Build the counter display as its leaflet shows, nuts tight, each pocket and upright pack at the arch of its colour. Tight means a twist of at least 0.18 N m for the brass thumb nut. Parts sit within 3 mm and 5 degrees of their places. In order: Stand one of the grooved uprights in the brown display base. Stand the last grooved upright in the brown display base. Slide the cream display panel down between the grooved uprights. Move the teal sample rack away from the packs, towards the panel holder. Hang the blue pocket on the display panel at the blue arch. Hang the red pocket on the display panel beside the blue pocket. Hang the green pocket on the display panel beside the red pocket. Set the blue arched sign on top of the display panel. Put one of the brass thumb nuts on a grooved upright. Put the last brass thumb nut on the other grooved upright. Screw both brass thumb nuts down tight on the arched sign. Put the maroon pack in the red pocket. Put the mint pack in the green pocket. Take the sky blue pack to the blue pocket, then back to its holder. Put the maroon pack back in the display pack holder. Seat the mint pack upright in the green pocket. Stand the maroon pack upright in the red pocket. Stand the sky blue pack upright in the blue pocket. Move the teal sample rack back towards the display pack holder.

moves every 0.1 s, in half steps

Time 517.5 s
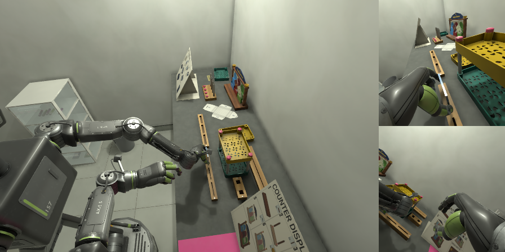C544 R475659343557580518576440525039t515520624i523574625m507574625r490540566l479539559e437619253 L509723412544588516509513401046t515495624i515411625m506456565r490458557l478459552e424655405

L499504499
hold
hold
Lt499493500i501507501
Lt500498500i500502500
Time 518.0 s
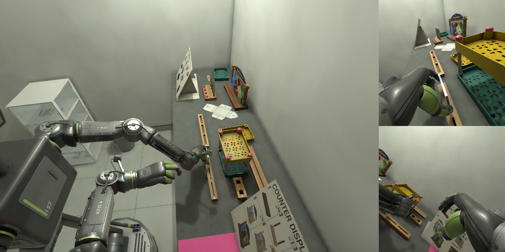C544 R475659343557580518576440525039t515520624i523574625m507574625r490540566l479539559e437619253 L509723412544588517509514401046t515495624i515411625m506456565r490458557l478459552e424656404

Lt500501500i500499500
Lt501503500i500497500
Lt501505500i500495500
Lt500507500i500494500m500501504r500501504l500500502
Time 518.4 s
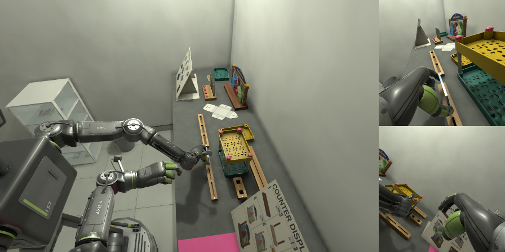C544 R475659343557580518576440525039t515520624i523574625m507574625r490540566l479539559e437619253 L509723412544588517509514401051t515498624i515407625m506456565r490458557l478459552e424656404

Lt500505500i500497500m500500506l501502505
Lm500501507
Lm500500505r500500502l500500503
L497492500m500500503r500500502l500500502
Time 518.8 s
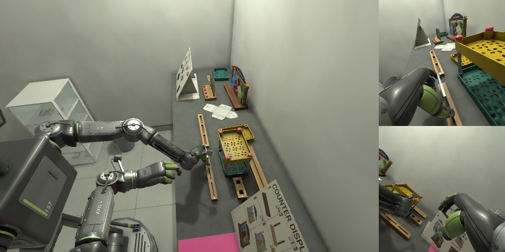C544 R475659343557580518576440525039t515520624i523574625m507574625r490540566l479539559e437619253 L509724412544588517509514401057t515503624i515404625m506457572r490459561l479460557e424656404

L497488500m500500502l500501502
L496480499r500500502l501501503
L497472497m500500501r500500502l500500501
L499464499r500500502l500500501
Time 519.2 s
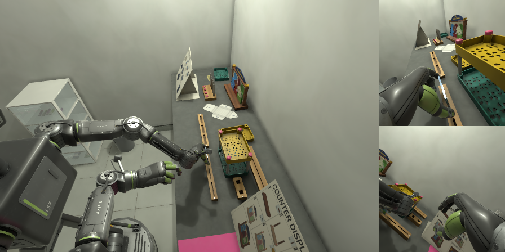C544 R475659343557580518576440525039t515520624i523574625m507574625r490540566l479539559e437619253 L509720412544588517509514401057t515503624i515404625m506457574r490459564l479461559e424654405

L497458500
L497452500r500501501e502470513
L497444503r500501501e499466516
L492436514496500499500e497464530
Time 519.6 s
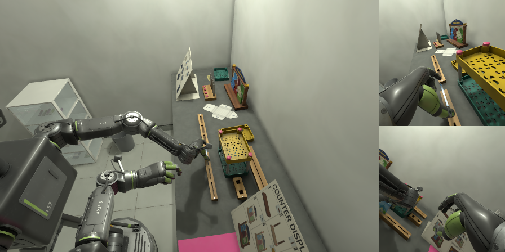C544 R475659343557580518576440525039t515520624i523574625m507574625r490540566l479539559e437619253 L509710412544588517509514401057t515503624i515404625m506457574r490459565l478461559e424648409

L487428526491500497500t500501500i500499500
L481424543489500497500
L477418556483498498500
L476416563482498496500
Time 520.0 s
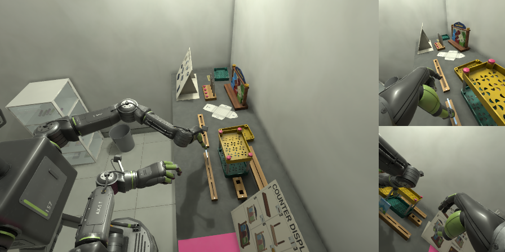C544 R475659343557580518576440525039t515520624i523574625m507574625r490540566l479539559e437619253 L506694421546588509510505401059t515504624i515403625m506457574r490460566l478461559e418639423

L476416563482500496500e458458562
Re500500503 L476416560482500496500e457458553
L476414560482500496500
L475422559482500496500
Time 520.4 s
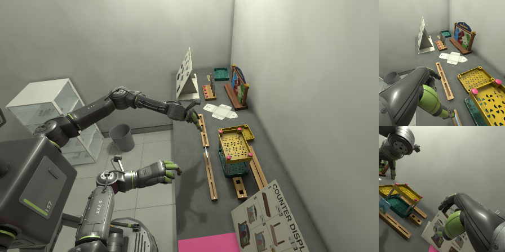C544 R475660343557580518576440525039t515520624i523574625m507574625r490540566l479539559e437619253 L501676434548587497511491401059t515504624i515403625m506457574r490460566l478461559e408630436

L479424554484498496500
L485444539489498497500
L489464523493500499500
L493482510496500499500
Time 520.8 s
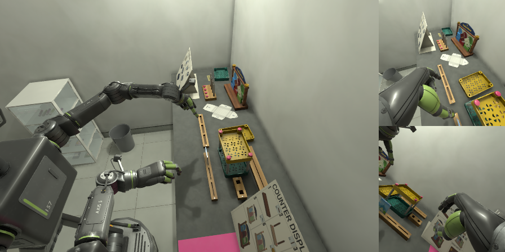C544 R475659343557580518576440525039t515520624i523574625m507574625r490540566l479539559e437619253 L498664443550586489511481402059t515504624i515403625m506457574r490460566l478461559e402627441

hold
L499496499500500500500
L497498497
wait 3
L498498496
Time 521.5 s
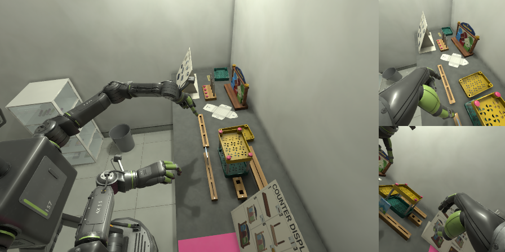C544 R475659343557580518576440525039t515520624i523574625m507574625r490540566l479539559e437619253 L498663444551585488511480403059t515504624i515403625m506457574r490460566l478461559e402627441

hold
hold
hold
B501501500
B505505500
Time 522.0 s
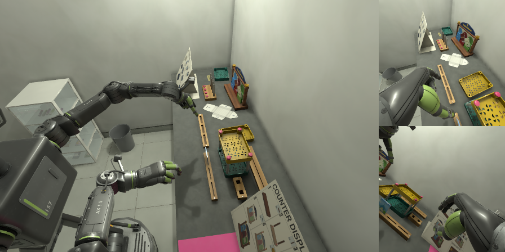C544 R475659343557580518576440525039t515520624i523574625m507574625r490540566l479539559e437619253 L498663443551585488511480403059t515504624i515403625m506457574r490460566l478461559e402627441

B511511500
R501500501 B517518500
B522523501
B526528501
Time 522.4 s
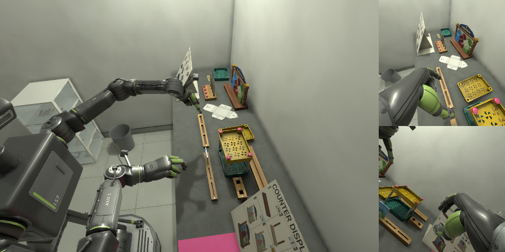C544 R482659350557580518576440525039t515520624i523574625m507574625r490540566l479539559e443619261 L504663451551585488511480403059t515504624i515403625m506457574r490460566l478461559e409627448

B531533501
B536537500
B539541501
L499498499 B542544501
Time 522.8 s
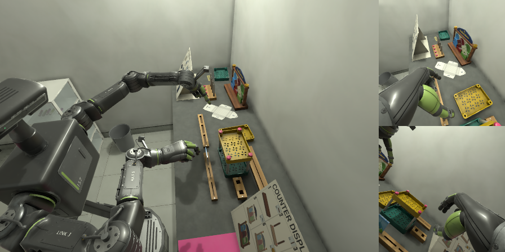C544 R495659368557580519576440525039t515520624i523574625m507574625r490540566l479539559e457619278 L517663468551585488511480403059t515504624i515403625m506457574r490460566l478461559e422627466

B544546501
B547549501
B548550501
B549551501
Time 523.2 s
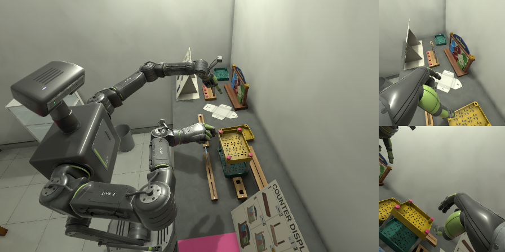C544 R513659392557580519576440525039t515520624i523574625m507574625r490540566l479539559e476619302 L535663492551585488511480403059t515504624i515403625m506457574r490460566l478461559e440627489

B548550501
B547550501
B546549501
B545547501
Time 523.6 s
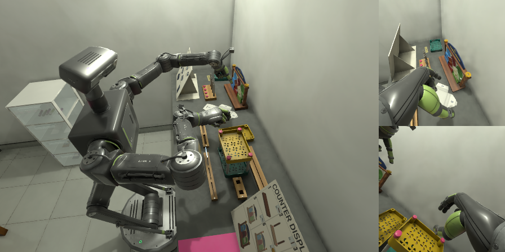C544 R532659416557580519576440526039t515520624i523574625m507574625r490540566l479539559e495619326 L554663517551585488512480403059t515504624i515403625m506457574r490460566l478461559e458627514

B542543501
B539541501
B535537500
B531532500
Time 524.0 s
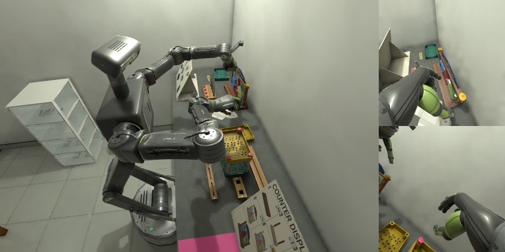C544 R548660436557580519576440526039t515520624i523574625m507574625r490540566l479539559e510619345 L569664537551586488512480403059t515504624i515403625m506457574r490460566l478461559e473627533

B527527501
B521522501
B516517500
B510511500
